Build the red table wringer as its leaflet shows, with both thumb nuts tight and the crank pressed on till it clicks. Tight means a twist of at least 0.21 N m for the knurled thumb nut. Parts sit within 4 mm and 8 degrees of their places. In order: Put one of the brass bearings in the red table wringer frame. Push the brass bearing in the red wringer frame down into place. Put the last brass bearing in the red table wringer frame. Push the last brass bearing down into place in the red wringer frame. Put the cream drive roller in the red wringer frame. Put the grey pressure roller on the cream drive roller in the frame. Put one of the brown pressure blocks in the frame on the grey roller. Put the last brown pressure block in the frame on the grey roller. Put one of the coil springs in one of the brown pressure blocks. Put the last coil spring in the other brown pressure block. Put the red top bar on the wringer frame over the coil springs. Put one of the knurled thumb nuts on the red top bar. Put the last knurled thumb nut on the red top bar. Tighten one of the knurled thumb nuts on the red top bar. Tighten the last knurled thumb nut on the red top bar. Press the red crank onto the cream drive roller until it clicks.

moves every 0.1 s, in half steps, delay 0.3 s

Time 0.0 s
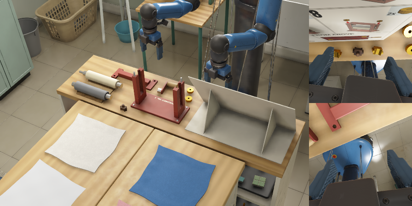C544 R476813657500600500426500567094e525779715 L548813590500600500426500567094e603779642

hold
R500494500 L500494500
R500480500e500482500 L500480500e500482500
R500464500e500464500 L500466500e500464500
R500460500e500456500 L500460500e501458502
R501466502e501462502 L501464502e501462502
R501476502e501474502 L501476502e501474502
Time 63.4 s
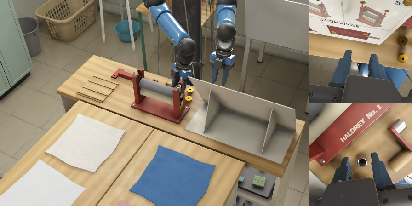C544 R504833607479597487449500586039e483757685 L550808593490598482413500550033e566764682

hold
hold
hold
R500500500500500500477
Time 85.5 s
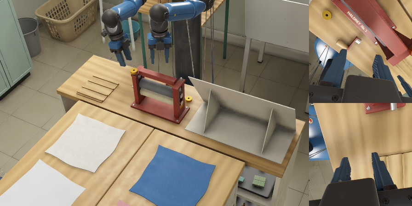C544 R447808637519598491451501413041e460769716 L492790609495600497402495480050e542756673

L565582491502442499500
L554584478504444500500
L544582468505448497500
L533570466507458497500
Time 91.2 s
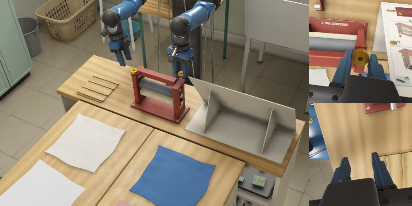C544 R447808637519598491451501413041e460769716 L509787585500600500581500442031e543745656

L500508500
L501510502
L501508502
L500506500
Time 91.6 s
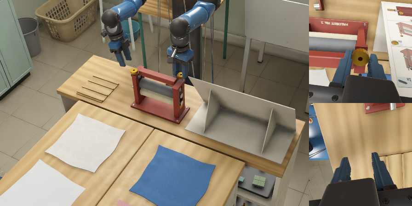C544 R447808636519598491451501413041e460769716 L509789585500600500581500442031e543745656

hold
hold
R501484497498494501505
R502468490495486503500
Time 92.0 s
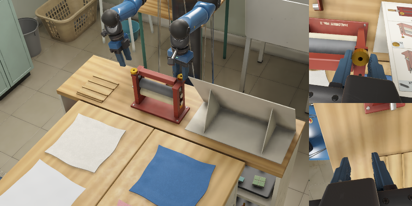C544 R447808636519598491451501413041e460769716 L509790585500600500581500442031e543745656

R506458475488466508500
R509454463482446513500
R510452455480438514500
R510452453481436516500
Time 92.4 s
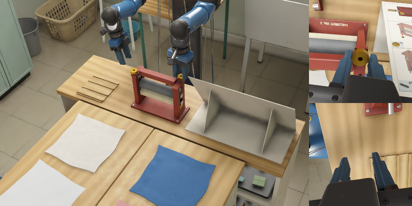C544 R447802634517598489463496407046e459769714 L509790585500600500581500442031e543745656

R512452452483434519500
R513454454485434519500
R516458450487434520500
R517464447490434520500
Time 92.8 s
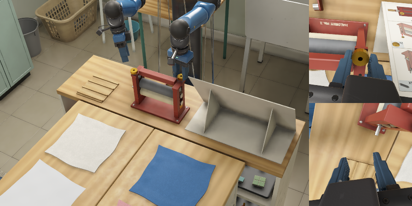C544 R450791624512598482513480403046e458767706 L509790585500600500581500442031e543745656

R519470447492434520500
R521476448494434520500
R522486449499434521500
R522496454503434521500
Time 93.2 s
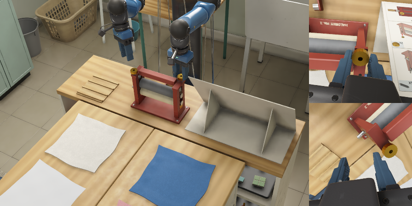C544 R454783611507597479567480429046e458764694 L509790585500600500581500442031e543745656

R520510459510438520500
R517522467515444517500
R511524481511464510500
R504522494504486505500
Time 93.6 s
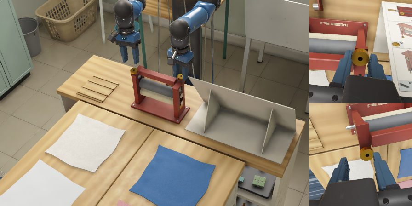C544 R458783601502599485593493464046e461758683 L509790585500600500581500442031e543745656

R500514500
hold
hold
hold
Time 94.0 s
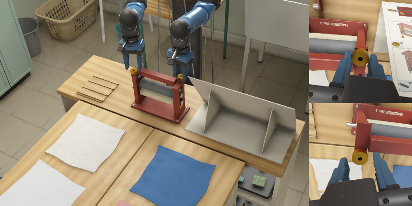C544 R459787599499600491598499480046e462756679 L509790585500600500581500442031e543745656

R499504498511500499500
R497510499521500499500
R496510497
R499510498
R501506502500500500500
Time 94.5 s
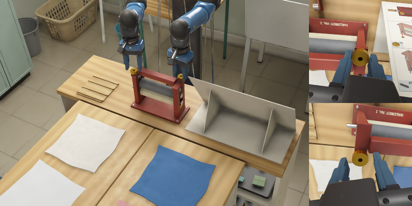C544 R459788599500600496598500480046e462754676 L509790585500600500581500442031e543745656

hold
hold
hold
R500500500500500500483
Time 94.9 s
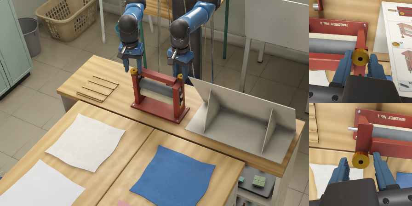C544 R459790599500600500598500480046e462754675 L509790585500600500581500442031e543745656

hold
hold
R500498500
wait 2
R500498500500500500496
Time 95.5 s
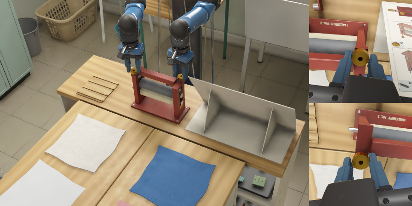C544 R459790599500600500598500480032e462754675 L509790585500600500581500442031e543745656

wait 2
R500498500500530500500 L500500500500530500500
R500498500500562500500 L500500500500562500500
R500498500500586500500 L500500500500586500500
R499498498499600498500 L500500500498600501500
R499498498499606498500 L500500500498606501500
R500498500500608500500 L502500499500608500500
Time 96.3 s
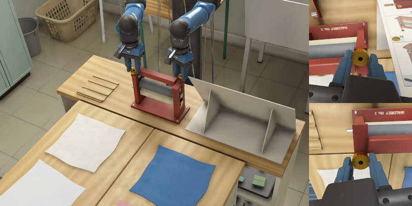C544 R459790599500600500587500450031e462754675 L509790585500600500559500419031e543745656

R500498500500608500500 L502500499499608498500
R499498498500608500500 L502500499497606499500
R499498498500608500500 L501498497498606501500
R499498498500608500500 L501498497500608500500
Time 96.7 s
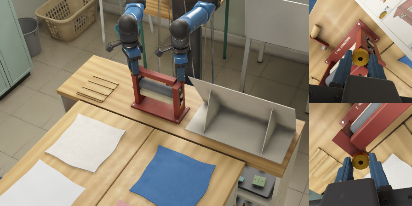C544 R459790599500600500513500401032e461754675 L509790585500600500471500404031e543745656

R499498498500608500500 L501498497500608500500
R499498498500608500500 L501498497498608501500
R499498498500608500500 L500498496498608501500
R499498498500608500500 L500498496498608501500
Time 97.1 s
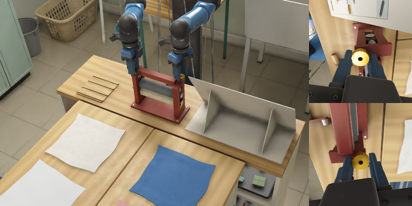C544 R459790599500600500444500417032e461754675 L509790585500600500415500447031e543745656

R499498498498608501500 L498498496498608501500
R499498498498608501500 L498498496498608501500
R499498498500608500500 L498498496498608501500
R499498498499608498500 L498498496498608501500
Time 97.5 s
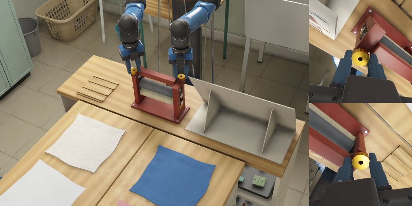C544 R459790599500600500401500486032e462754675 L509790585499600501404499527031e543745656

R499498498499608498500 L498498496498608501500
R499498498500608500500 L496498497498608501500
R499498498498608501500 L496498497498608501500
R499498498498608501500 L497498499498608501500
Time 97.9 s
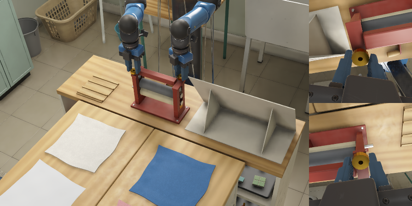C544 R459790599500600500430499571032e462754675 L509790585500600501464499593031e543745656

R500498500499608498500 L497498499498608501500
R500498500499608498500 L497498499500608500500
R499498498498608501500 L497498499500608500500
R499498498498608501500 L497498499498608501500
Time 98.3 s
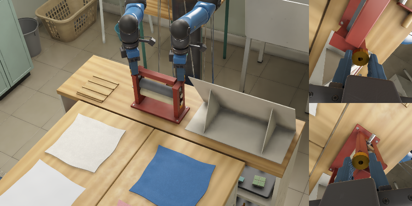C544 R459790599499600501494499600032e462754675 L509790585500600500535500594031e543745656

R499498498500608500500 L498498501498608501500
R499498498500604500500 L498498501500604500500
R499498498498590501500 L498498501500592500500
R499498498498572501500 L498498501501574502500
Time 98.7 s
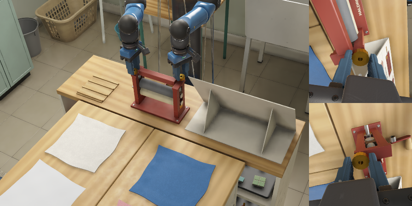C544 R459790599500600501570500571032e462754675 L509790585500600500593500537031e543745656

R500498500497542499500 L498498501500542500500
hold
R500498500500502500500
hold
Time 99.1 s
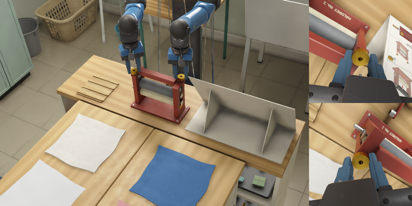C544 R459790599500600501599500516032e461754675 L509790585500600500597500474031e543745656

R500498500500500500514 L500498500500500500514
R500498500500500500507 L500498500500500500508
hold
hold
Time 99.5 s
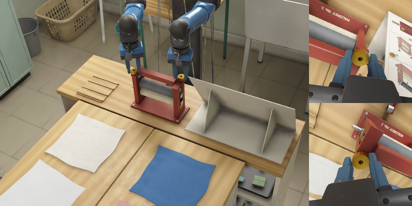C544 R459790599500600501599500515032e461754675 L509790585500600500596500473031e543745656

hold
hold
hold
hold
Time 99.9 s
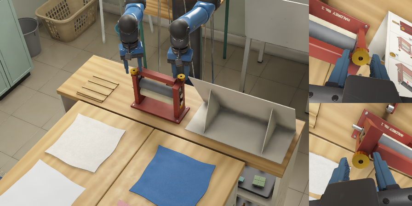C544 R459790599500600501599500515039e461754675 L509790585500600500596500473039e543745656

hold
R500498500500470500500 L501500502500470500500
R500498500500436500500 L500500500501438502500
R500500500498414501500 L500498500501414502500
R500500500498400501500 L500498500500400500500
R501500502500394500500 L498498501500394500500
